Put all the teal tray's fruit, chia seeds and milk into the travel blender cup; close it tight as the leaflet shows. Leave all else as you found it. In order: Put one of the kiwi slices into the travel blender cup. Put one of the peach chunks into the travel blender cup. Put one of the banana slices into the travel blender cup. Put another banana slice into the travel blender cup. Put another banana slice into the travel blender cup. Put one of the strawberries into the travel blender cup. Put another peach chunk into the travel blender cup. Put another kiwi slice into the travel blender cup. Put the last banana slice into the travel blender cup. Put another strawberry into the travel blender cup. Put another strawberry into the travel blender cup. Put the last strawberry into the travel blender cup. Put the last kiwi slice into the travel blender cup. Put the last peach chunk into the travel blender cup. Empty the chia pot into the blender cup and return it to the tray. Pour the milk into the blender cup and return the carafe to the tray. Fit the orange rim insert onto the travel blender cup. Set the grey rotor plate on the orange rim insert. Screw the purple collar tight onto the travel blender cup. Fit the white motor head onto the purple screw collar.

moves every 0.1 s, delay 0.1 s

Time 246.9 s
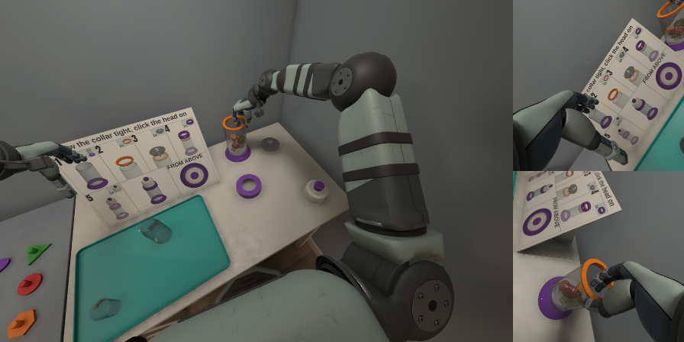C554 R487609384499600501408499538021t513523605i520556606m505556605r491533555e543537316 L399579301500600500535500406081t513510603i518411604m503411605r489410602e390530214 E480554

R501486499t500498500i500501500m500502500
R501479499
R507480502500502500500t500498500i500503500m500502500
R518487507500505500500t500495500i500506500m500505500
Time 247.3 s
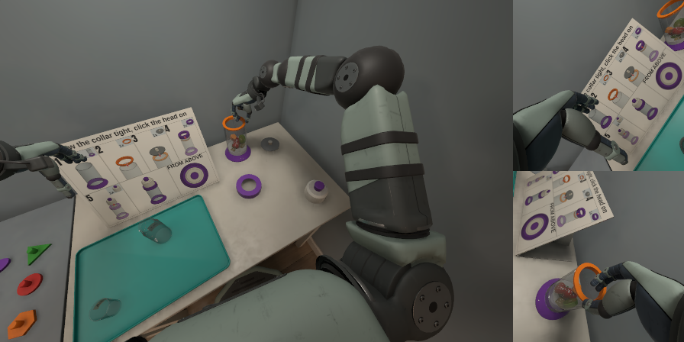C554 R487602384499600501408498538024t513521605i520557606m505558605r491534556e543534315 L399579301500600500535500406081t513510603i518411604m503411605r489410602e390530214 E480554

R530496512500508500500t500495500m500505500
R538506515499510500500
R539516516499512500500
R535527515500512500500
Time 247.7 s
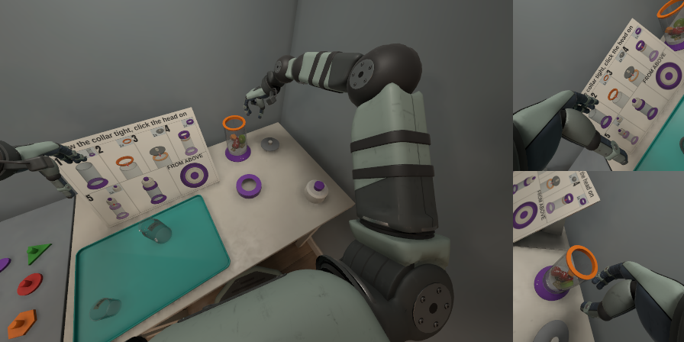C554 R501602390499600501414499551034t513516605i520563606m505563605r491534556e549534315 L399579301500600500535500406081t513510603i518411604m503411605r489410602e389530215 E480554

R529536511500511500500t500499500
R524541509500510500500
R519543508500509499500
R517543506500509499500
